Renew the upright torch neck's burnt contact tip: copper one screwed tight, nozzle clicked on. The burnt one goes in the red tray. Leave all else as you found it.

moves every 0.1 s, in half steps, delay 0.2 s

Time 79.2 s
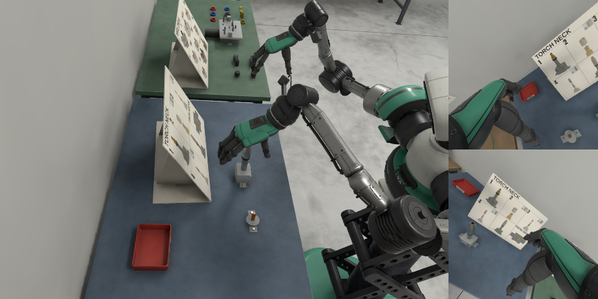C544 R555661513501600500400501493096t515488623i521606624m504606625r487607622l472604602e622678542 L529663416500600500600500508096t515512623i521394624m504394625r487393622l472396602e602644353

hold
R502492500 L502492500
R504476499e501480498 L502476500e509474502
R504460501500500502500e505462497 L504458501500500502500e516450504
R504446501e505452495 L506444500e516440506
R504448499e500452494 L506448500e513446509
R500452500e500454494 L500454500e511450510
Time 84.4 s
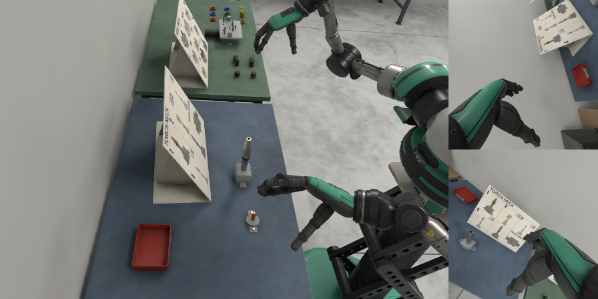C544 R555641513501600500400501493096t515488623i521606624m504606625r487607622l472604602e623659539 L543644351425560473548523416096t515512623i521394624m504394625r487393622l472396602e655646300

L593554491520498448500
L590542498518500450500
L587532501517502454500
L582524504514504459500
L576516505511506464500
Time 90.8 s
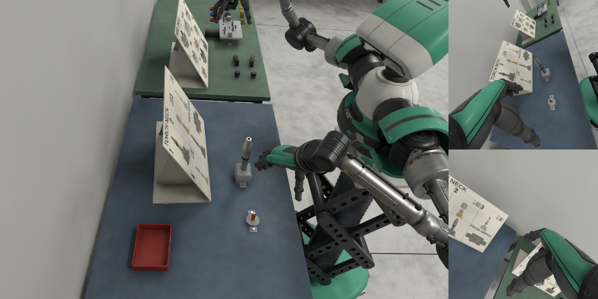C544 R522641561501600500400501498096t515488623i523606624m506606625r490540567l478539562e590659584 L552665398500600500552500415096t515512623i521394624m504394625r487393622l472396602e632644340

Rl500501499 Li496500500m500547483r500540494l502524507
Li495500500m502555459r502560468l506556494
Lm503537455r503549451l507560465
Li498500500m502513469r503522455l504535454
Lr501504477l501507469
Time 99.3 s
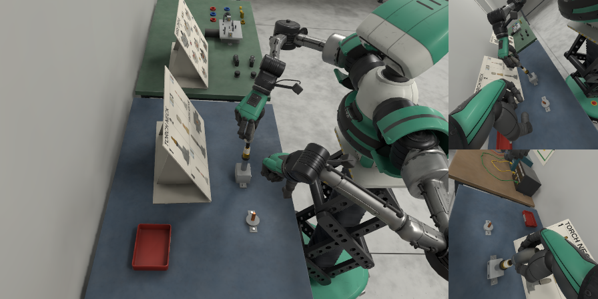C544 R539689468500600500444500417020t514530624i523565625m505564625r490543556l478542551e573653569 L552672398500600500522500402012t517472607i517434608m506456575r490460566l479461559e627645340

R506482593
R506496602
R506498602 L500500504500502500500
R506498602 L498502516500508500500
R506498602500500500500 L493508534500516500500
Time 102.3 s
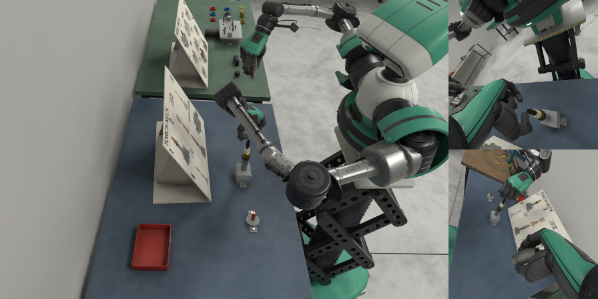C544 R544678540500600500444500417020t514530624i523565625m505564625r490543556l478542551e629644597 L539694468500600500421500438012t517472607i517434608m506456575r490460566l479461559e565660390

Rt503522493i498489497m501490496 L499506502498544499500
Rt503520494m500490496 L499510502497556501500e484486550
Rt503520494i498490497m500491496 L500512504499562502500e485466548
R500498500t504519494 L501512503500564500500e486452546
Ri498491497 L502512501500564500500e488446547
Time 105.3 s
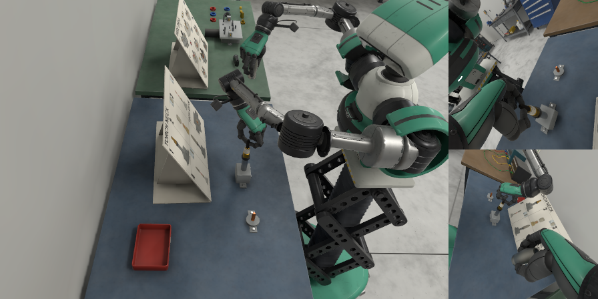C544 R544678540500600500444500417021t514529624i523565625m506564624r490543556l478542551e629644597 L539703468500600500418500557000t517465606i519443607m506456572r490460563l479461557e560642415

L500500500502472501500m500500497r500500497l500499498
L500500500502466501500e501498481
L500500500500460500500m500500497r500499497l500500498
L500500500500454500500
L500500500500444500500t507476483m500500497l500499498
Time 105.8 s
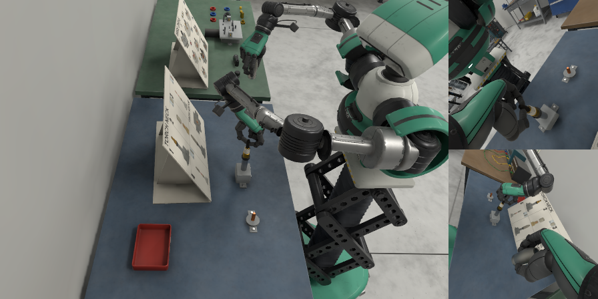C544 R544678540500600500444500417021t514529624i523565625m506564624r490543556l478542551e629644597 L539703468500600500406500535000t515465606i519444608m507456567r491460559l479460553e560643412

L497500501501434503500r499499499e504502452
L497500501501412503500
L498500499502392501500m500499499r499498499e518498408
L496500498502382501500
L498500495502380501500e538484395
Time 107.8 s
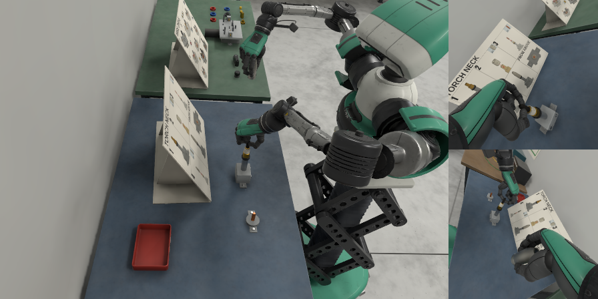C544 R544678540500600500444500417021t516529624i524565625m506564625r490543556l478542551e629644597 L537703466501600501590500457000t516464607i519443608m507455563r490458556l478459551e575622376

L507500503498380499500e458502608
L507500503498380499500e464516611
L505502504496380498500e473516603
L505502504496380498500e482516592
L505502504498382499500
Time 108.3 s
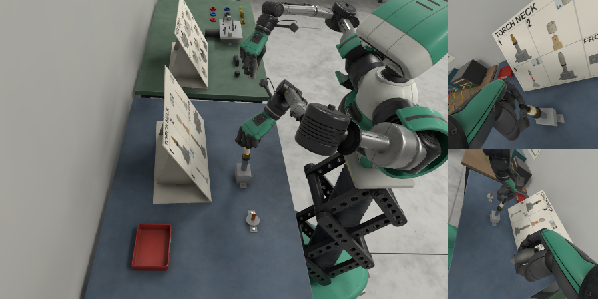C544 R544678540500600501444500417021t515529624i524565625m506564625r490543556l478542551e629644597 L538703466500600501580499560000t516464607i519444608m507455563r490457556l478459551e565624399

R500500500498500499500 L503502503499398497500e495514556
L503502503499422497500e503494546
L501502503498454499500
L501502503500482500500
hold
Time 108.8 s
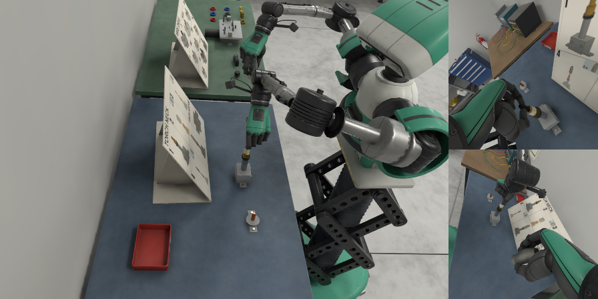C544 R544678540500600500444500417021t515529624i524565625m506564625r490543556l478542551e629644597 L539703467499600500503500600000t516464606i519444608m507455563r490457556l478459551e563626417

Lt507476483
L500500500500500500500
hold
hold
R500498500
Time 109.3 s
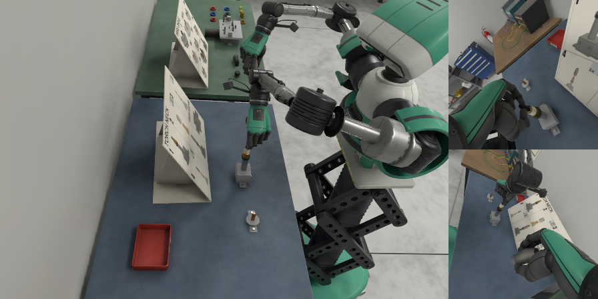C544 R544678540500600500444500417021t515529624i524565625m506564625r490543556l478542551e629644597 L539703467499600500499500600000t516465607i519444608m507455563r490457556l478459551e563627418

L500500500500500500500
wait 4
L500500500501502498500t504486492i503514491
L498502499501504498500t500499499i500502499
L500502500501504498500t500501500i500499500
L500502500501504498500t500501500i500498500
L500502500500510500500t500502500i500498500
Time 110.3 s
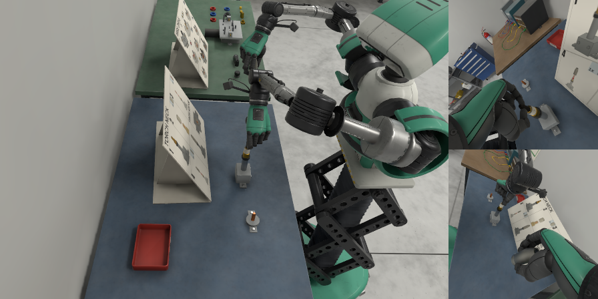C544 R544678540500600500444500417021t515529624i524565625m506564625r490543556l478542551e629644597 L539703467500600500500500600001t517465607i518444608m507455563r490457556l478459551e563627418

L498500499500520500500t500503500i500498500
L499498497500538500500t500506500i499494500m500501504r500502502l500501502
L501498498502560501500t501503500m500502507r500502506l500502505
L501498498502586501500t501500500i500497500m500502507r500500505l500501504e511470463
L501498498500606500500m500500506r500500503
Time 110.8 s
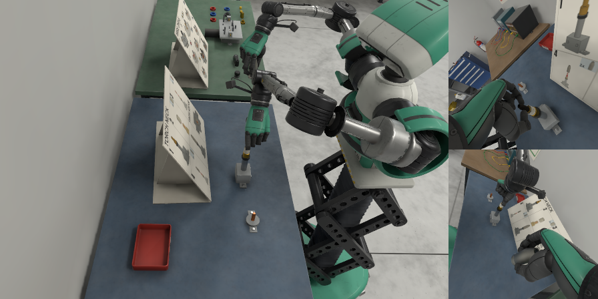C544 R544678540500600500444500417021t515529624i524565625m506564625r490543556l478542551e629644597 L539703467500600500517500599007t516470607i518439608m507455564r490458557l478459552e563626417

L499498497499616502500m500499504r500500502l501500502e520466430
L499498497500618500500r500500502
L498498499500618500500m500500502r500500502e528484404
L498500499502616501500r500500502l500500502
L500500500502618501500r500500502e539504397
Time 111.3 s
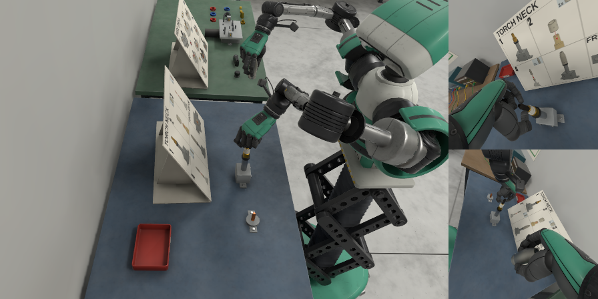C544 R544678540500600500444500417021t515529624i524565625m506564625r490543556l478542551e629644597 L538703466501600500590500544008t517470607i518436608m507456573r490459563l479460557e567618401

L498498499502614501500
L498498499502598501500r500501501l501500501
L498498499502580501500r500501501e526490467
L498500499501570498500
L496498500501566498500
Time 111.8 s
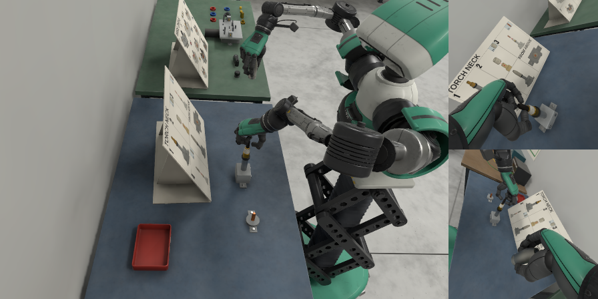C544 R544678540500600500444500417021t515529624i524565625m506564625r490543556l478542551e629644597 L538703466500600499584499446008t517469607i518436608m507457574r490459565l479461559e576619378

L495498502502564501500e497546471
L497498501502562501500e488588461
Rt500517495m501492497 L499500497500562500500e486604464
L497500497500572500500
L498502499500584500500
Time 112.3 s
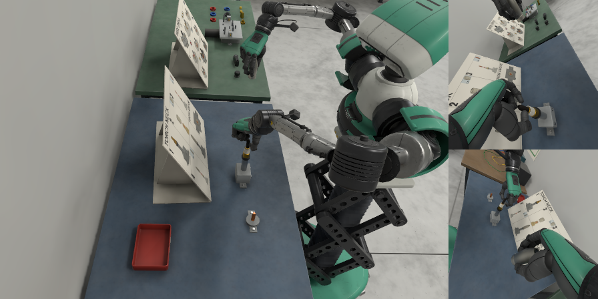C544 R544678540500600500444500417021t515529624i524565625m506564625r490543556l478542551e629644597 L538703467500600500538499407008t517469607i518436608m507457574r490460566l479461559e577626372

L498498504500594500500
L502502505500606500500e458544561
Rt503517495 L503502503500614500500
L501500503500618500500e454520598
L502502501498620499500
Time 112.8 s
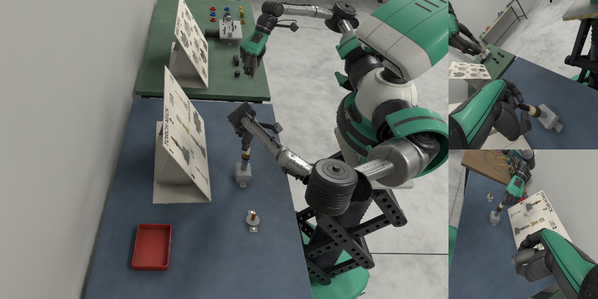C544 R544678540500600500444500417021t514529624i524565625m507565625r490543556l478542551e629645597 L538703467500600500460500408008t517469607i518436608m507457574r490460566l479461559e569644377

L501498503497620501500e470498606
L502500501497618503500
L502500501497618503500e485490595
L503500499497614503500
L501498498497594503500e498468558
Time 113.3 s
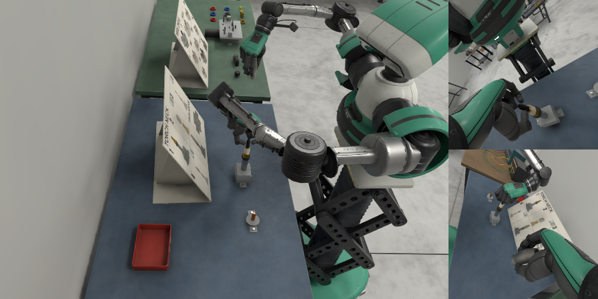C544 R544678540500600500444500417021t515529624i524565625m507564625r490543556l478542551e629644597 L538703468500600502400501492008t517469607i518436608m507457574r490460566l479461559e560647402

L501498498497568503500e501460539
L499498497497536503500
L501500498497512501500
hold
hold
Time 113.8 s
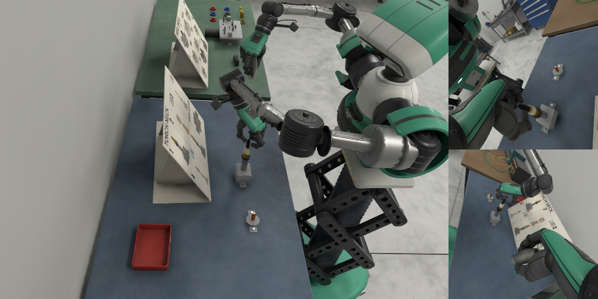C544 R544678540500600500444500417021t515529624i524565625m507564625r490543556l478542551e629644597 L539703468500600501421500561008t517469607i518436608m507457574r490460566l479461559e560641415

hold
Lt500499500i499502500
Lt500495500i500505500
Rt503517495m499492496 L500498500500498500500i500505500
Li501506500
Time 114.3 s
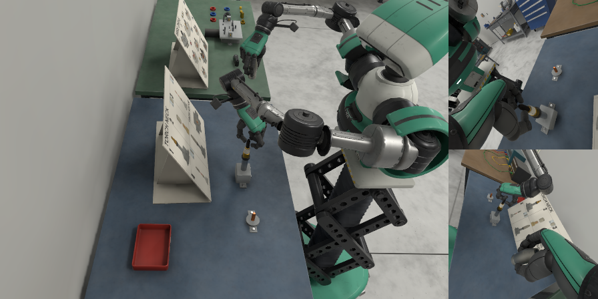C544 R544678540500600500444500417021t515529624i524565625m507564625r490543556l478542551e629644597 L539703467500600500421500561007t517469607i518437608m507457574r490460566l479461559e560641415

L500500500500498500500t500503500i501506500
Li500501499
L501500498500496500500t501498498i501504497m500500499r500500499l500500499
L500500500500494500500t501491495i502508494m500500497r500500497l500500497
L500498500500490500500t501488494i502511493
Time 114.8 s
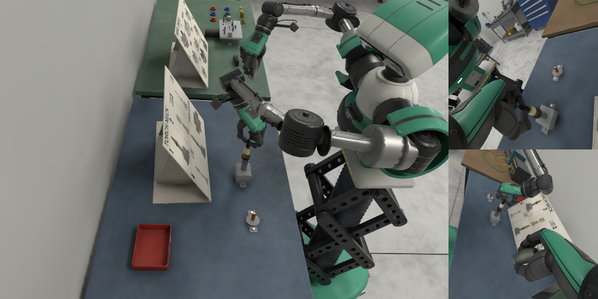C544 R544678540500600500444500417021t515529624i524565625m506564624r490543556l478542551e629644597 L539702467500600500420500560003t517468607i518443608m507457574r490460566l479461559e560641415

L498498499500482500500m500500497r500500497l501500497
L497498501500462500500t501489495i502512494m500500497r500500497
L497498501500440500500m500500497l501499498e500506474
L498500499502414501500i501513493m500500497r500500497l500500498
L497500497502394501500m500500497l500500498e507502423
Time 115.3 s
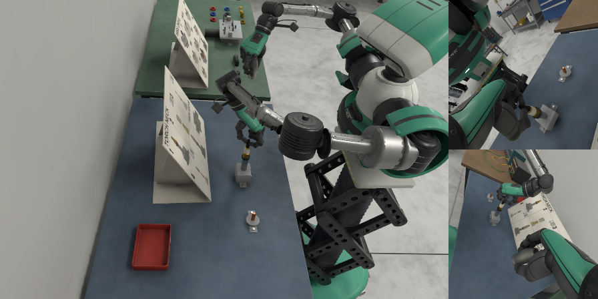C544 R544678540500600500444500417021t515529624i524565625m506564624r490543556l478542551e629644597 L539702468500600500409501541000t518465606i522444608m507457570r490460561l479460555e560643414

L497500497502384501500m500500497r500499497l500500498
L497500497500380500500e524494398
L497500497500380500500t503489494m500500497r500499498l500499498
L498500495502380501500e539484397
L498498495502380501500
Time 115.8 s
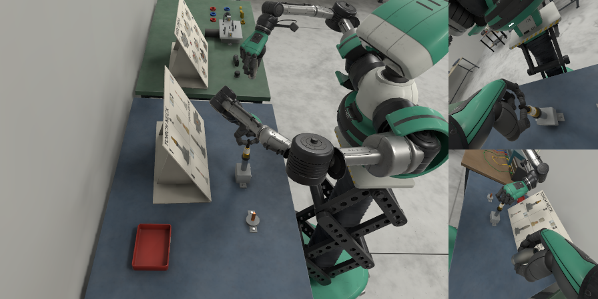C544 R544678540500600500444500417021t515529624i524565625m506564624r490543556l478542551e629644597 L538702468500600499416500446000t517465606i521444608m507456565r490459558l479460552e562643395

L499498493502384501500m500499499r500498499l500499499e550456419
L500498494504396502500
L502498494504410501500e539432468
L502498494502420501500
L504498495500432500500e525406519
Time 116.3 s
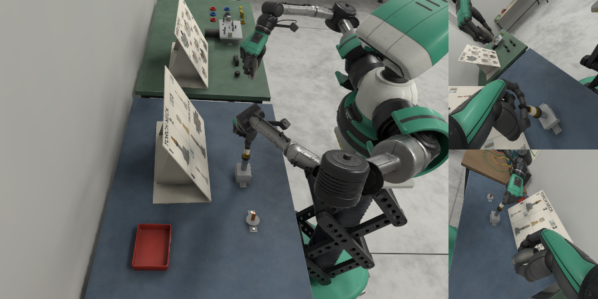C544 R544678540500600500444500417021t515529624i524565625m506564624r490543556l478542551e629644597 L537702467500600500502500400000t518465606i521444608m507456563r490458556l478458551e573635373

L506500496500444500500e520402541
L506500496500450500500e518414546
L506500496498450499500e510454530
L508500497498444499500e497504501
L508500497500428500500e483546484
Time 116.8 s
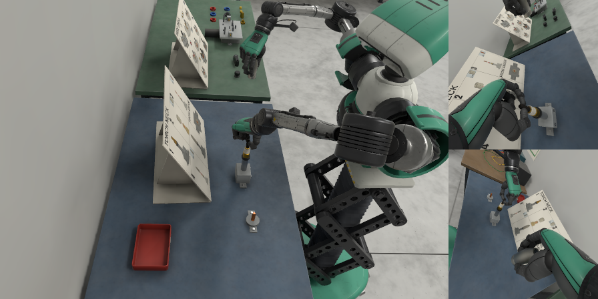C544 R544678540500600500444500417021t515529624i524565625m506564624r490543556l478542551e629644597 L537702467500600500555500417000t518465606i521444609m507455563r490457556l478458550e579612379

L506498496502416501500
L507498499500404500500t503490494i500513491r499499500
L506500500497390501500
L506500500499382502500e459494600
L507498499500382500500
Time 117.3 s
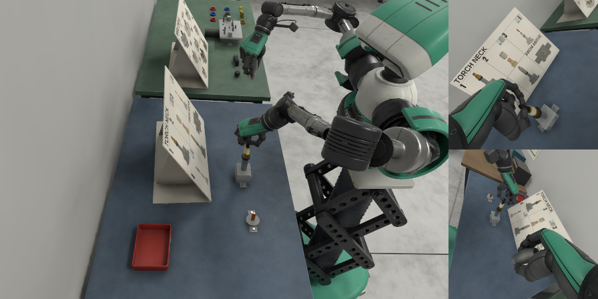C544 R544678540500600500444500417021t515529624i524565625m506564624r490543556l478542551e629644597 L538702466501600500597499476000t518465606i520443609m507455563r490457556l478458550e575617382

L506500500498382499500e469508602
L506500500498382499500
L506500502498382499500e481524585
L504500502498382499500e488520577
L503500503498396499500
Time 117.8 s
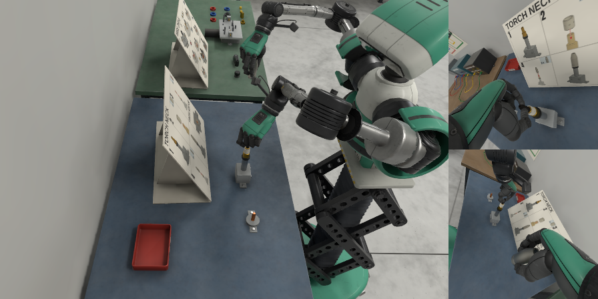C544 R544678540500600500444500417021t515529624i524565625m506564624r490543556l478542551e629644597 L538702466500600501567499575001t519466606i519444608m507455563r490457556l478458550e566619406

L503500503498418499500
L502500501500450500500
L502500501500478500500
hold
hold
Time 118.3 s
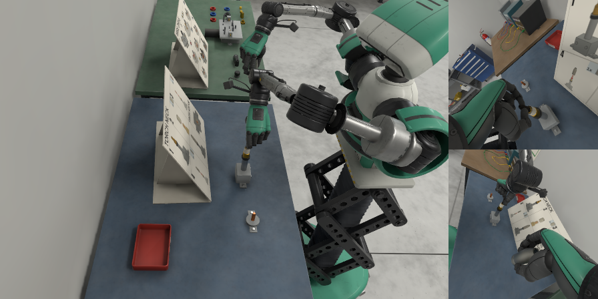C544 R544678540500600500444500417021t515529624i524565625m506564624r490543556l478542551e629644597 L539702467500600500500500600001t519466606i519444608m507455563r490457556l478458550e564625419

Rt501518494m500493497 Lt501493497i502508495
L500500500500502500500t500498499i500502499
L500500500500504500500t500501500i500499500
L500500500500506500500t500502500i499498500
L500498500500510500500t500503500i500498500
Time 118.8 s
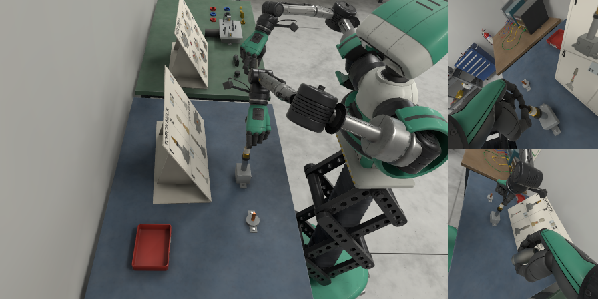C544 R544678540500600500444500417021t515529624i524565625m506564624r490543556l478542551e629644597 L539702467500600500500500600001t519466606i519444608m507455563r490457556l478458550e563625419

L500498500500518500500t500503500i500498500
L500498500500538500500t499503500i499494500m500501503r500501502l500501501e506482490
L501500498500560500500t499501500m500501506r500502505l501502505
L501500498500586500500m500500506r500501504l500501504
L499496497502606501500i500500499m500500506r501503504l501502504e516464444
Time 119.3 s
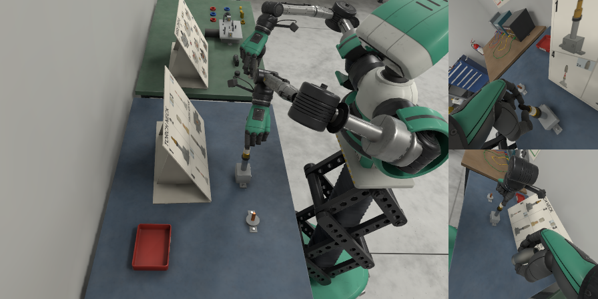C544 R544678540500600500444500417021t514529624i524565625m506564624r490543556l478542551e629644597 L539702467500600500522500597008t519470606i518438608m507456565r490458557l478459551e564623418

L499498497502616501500m500500505r500502504l501501504
L501498498500618500500m500500504l501501504e524472415
L501498498500618500500r500500502
L498498499500618500500r500500502e532496399
L498500499500618500500
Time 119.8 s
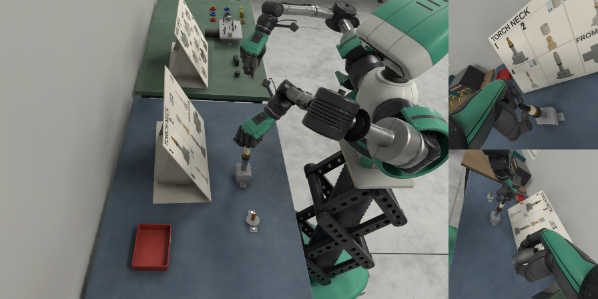C544 R544678540500600500444500417021t514529624i524565625m506564624r490543556l478542551e629644597 L538702466501600500594500534008t518470606i518436607m507456573r490460564l479461558e568616402

L498500499502614501500r500499501e538512405
L499500497502596501500l500500501
Rt503517495 L498498499502578501500e526488467
L498500499503568499500
L497498501503564499500
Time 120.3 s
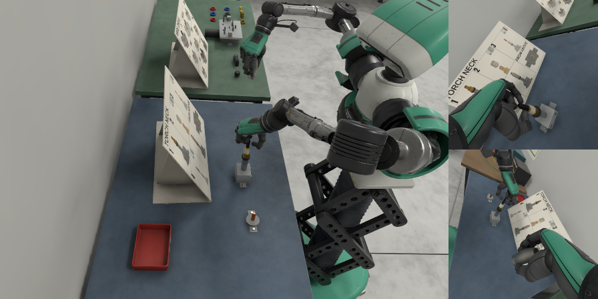C544 R544678540500600500444500417021t514529624i524565625m506564624r490543556l478542551e629644597 L538702466500600499580499440008t518470606i518436607m507456574r490460566l479461560e576617379

L495498502502562501500e495546470
L496498500502560501500e487588458
L497500497501560498500e485604462
L497502497500568500500
L498500499500582500500
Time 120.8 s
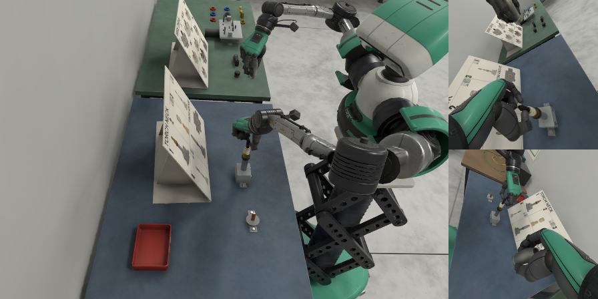C544 R544678540500600500444500417021t515529624i524565625m506564624r490543556l478542551e629644597 L538702467500600500534500406008t518470606i518437607m507456574r490460566l479461560e577623372

L500498504500592500500
L502502505498602499500
L501502503498612499500e453534578
L501502503500618500500
L501500503500620500500e461508603
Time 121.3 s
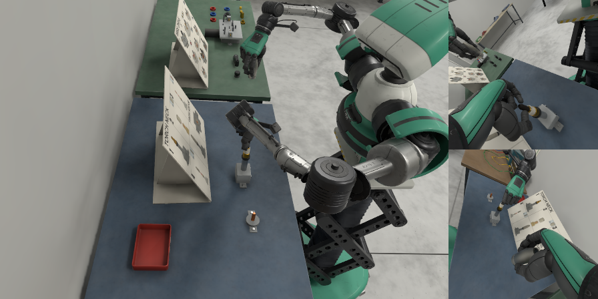C544 R544678540500600500444500417021t515529624i524565625m506564624r490543556l478542551e629645597 L538702467500600500455500411008t518470606i518437607m507456574r490460566l479461560e570643376

L504504502497620501500
L502500501497620501500
L502500501497618501500e484492597
L502498501497616503500
L501498498496598505500e497472561
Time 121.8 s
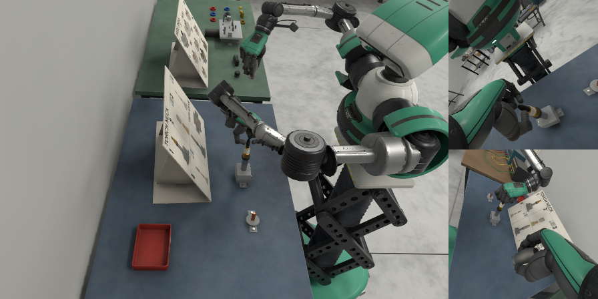C544 R544678540500600500444500417021t515529624i524565625m506564624r490543556l478542551e629644597 L538702468501600502400501499008t518470606i518437607m507456574r490460566l479461560e561647401

L501500498497574503500e501466541
L499500497497542503500
hold
hold
hold
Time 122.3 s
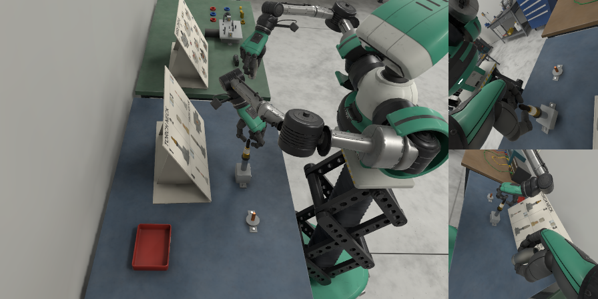C544 R544678540500600500444500417021t515529624i524565625m506564624r490543556l478542551e629644597 L539702467500600501421500561008t518470606i518437607m507456574r490460566l479461560e560641415

L500498500t499498500i500502500
Lt499495501i500504501
Li501504500
L501498498500498500500t500497500i500505500
Lt500501500i500505500
L501500498500498500500t500503499i500505500
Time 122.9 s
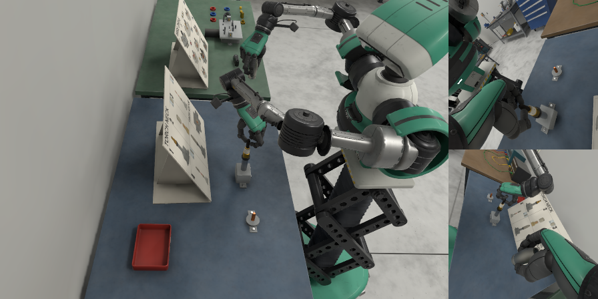C544 R544678540500600500444500417021t515529624i524565625m506564624r490543556l478542551e629644597 L539702467500600500421500561002t517466607i518440608m507456574r490460566l479461560e560641415

L500500500500496500500t501499499i501502499
L500500500500494500500t501494497i501505496m500500498r500500498l500499498
L500500500500490500500t501489495i502509494m500500497r500500497l501500497
L500500500500482500500t501489494i502510493m500500497r500500497l501500497
L497498501500462500500t501488494i502512493m500500497r500500497l501499497e501502487
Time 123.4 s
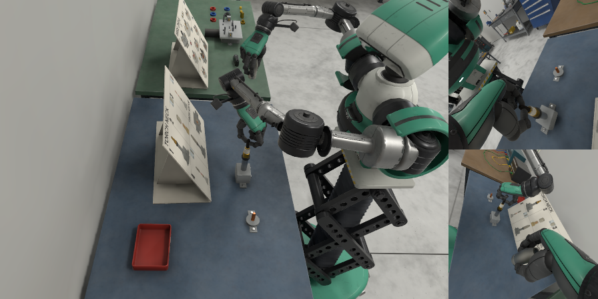C544 R544678540500600500444500417021t515529624i524565625m506564624r490543556l478542551e629644597 L539702467500600500418500558001t518466606i519443608m507456572r490460565l479461559e560641415

L497498501500440500500m500500497r500500497l501500497
L496500498502414501500m500500497r500500497l500500498e503502450
L497500497502394501500i497511493m500500497r500500497l500500498
L498500495502384501500e511502409
L497500497502380501500t504489494m500500497r500499497l500499498
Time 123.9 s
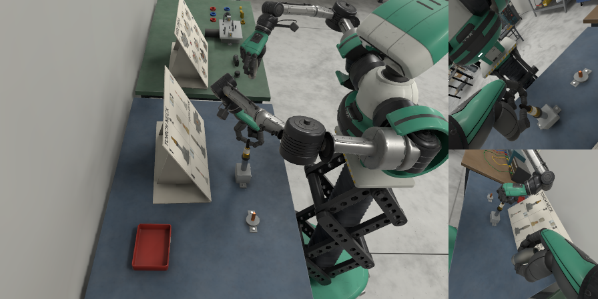C544 R544678540500600500444500417021t515529624i524565625m506564624r490543556l478542551e629644597 L538702468500600500400500508000t516465606i525445608m507456568r490460560l479461554e560642409

Rt502517495i498490497m500494498 L496500498502380501500e533494392
L497500497502380501500e542478396
L498500495502380501500m500499498r499499499l500499499
L498498495502384501500e549458423
L498498495504398500500
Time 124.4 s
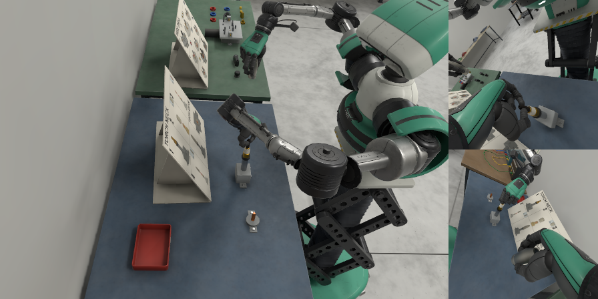C544 R544678540500600500444500417021t515529624i523565625m506564625r490543556l478542551e629644597 L538702467500600499447499415000t518465606i518443608m507456564r490459557l479460552e566641384

L500498496504410501500r500498499l500499499e538432470
L500498496502418501500
L502498496502432501500
L502498494502442501500e523408535
L502500494500448500500e518420542
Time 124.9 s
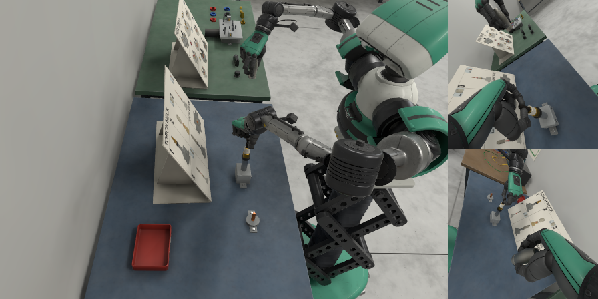C544 R544678540500600500444500417021t515529624i523565625m506565625r490543556l478542551e629644597 L538702467500600500530500405001t518465606i519443608m507455563r490457556l478458551e576625373

L504500495498448499500e509460525
L506500496498438499500e493516497
L504500495500424500500e479552483
L504498495502414501500e471548503
L503498497500402500500
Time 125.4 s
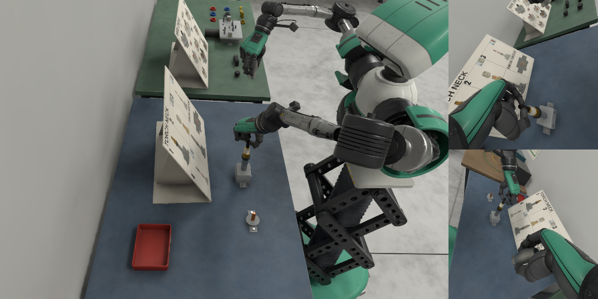C544 R544678540500600500444500417021t515529624i523565625m506565625r490543556l478542551e629644597 L538702467501600500574499433001t518464606i518443608m507455563r490457556l478458551e579613378

L505498498500388500500e460498579
L505498498499382502500
L504498500497382501500e464498606
L504500500498382499500
L504500500498382499500e476518596
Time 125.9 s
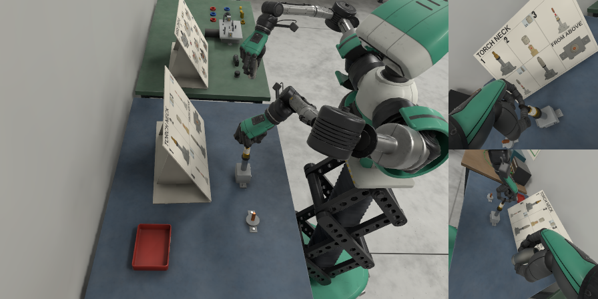C544 R544678540500600500444500417021t515529624i523565625m506565625r490543556l478542551e629644597 L538702466500600501597500523000t518465606i519443608m507455563r490457556l478458551e569619391

L504500500498380499500e484516586
L504500502498384499500
L504500502500402500500e490526550
L502500501500424500500e496514535
L502500501500456500500
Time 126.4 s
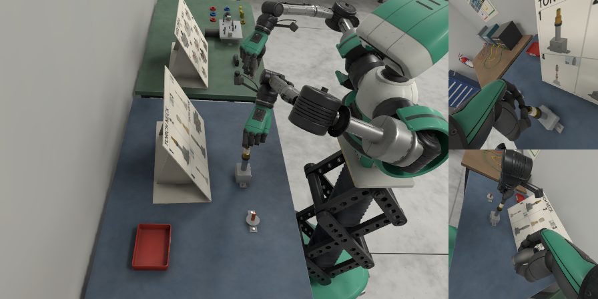C544 R544678540500600500444500417021t515529624i523565625m506565625r490543556l478542551e629644597 L539702467500600500526500597001t518465606i519443608m507455563r490457556l478458551e564623414

hold
hold
Lt500491496i502510494
Lt500497499i501504498
L503500499500504500500t500501500i500499500
